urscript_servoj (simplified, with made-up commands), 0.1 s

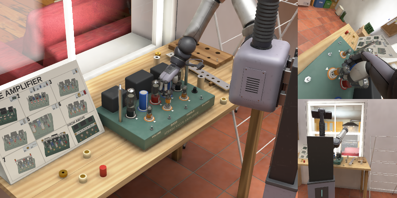R joints 141 34 15 132 45 0 -121, 382 -70 130, 0 0 -100, 46 89 0, 14, tips 12 24 104, 20 50 105, 5 50 105, -9 36 47. Torso joints 817. Base. Camera -132 1366 1080, 32 -78 -54, -92 -39 2
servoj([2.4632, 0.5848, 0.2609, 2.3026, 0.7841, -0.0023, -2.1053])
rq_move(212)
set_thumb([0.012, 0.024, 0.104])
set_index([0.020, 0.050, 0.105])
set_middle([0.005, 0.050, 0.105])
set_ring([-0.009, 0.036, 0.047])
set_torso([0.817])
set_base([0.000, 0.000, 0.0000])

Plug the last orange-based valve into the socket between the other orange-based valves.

servoj([2.4197, 0.6122, 0.2799, 2.2919, 0.7691, 0.0262, -2.1152])
rq_move(255)
set_thumb([0.013, 0.039, 0.100])
set_index([0.018, 0.042, 0.102])
set_middle([0.004, 0.043, 0.102])
